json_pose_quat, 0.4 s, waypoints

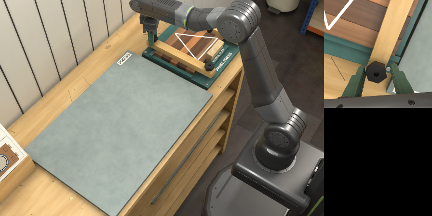R 658 -49 84, 0 0 -100, -41 91 0, 43. Base. Camera -26 854 1175, 34 -48 -81, -82 -58 0
{"arm": {"position": [0.658, -0.049, 0.084], "rotation": [0.000, 0.210, -0.978, 0.000], "gripper": 0.043}, "base": [0.000, 0.000, 0.000]}

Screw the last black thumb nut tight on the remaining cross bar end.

{"arm": {"position": [0.657, -0.049, 0.085], "rotation": [0.001, 0.553, -0.833, 0.000]}}
